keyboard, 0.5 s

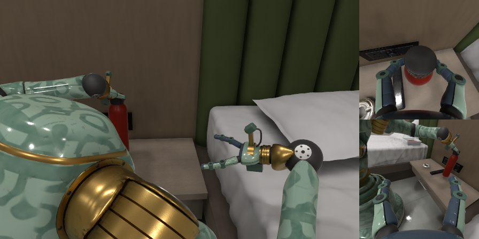R 77 334 527, -92 17 36, 34 -15 93, 83, tips 0 -50 96, 0 49 97. L -199 391 926, 16 55 82, 98 0 -19, 37, tips 0 26 96, 0 -22 96. Camera 637, 1 45 89, 100 -3 0

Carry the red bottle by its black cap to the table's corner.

L> d5 r9 s2 x15 index 0 0 1
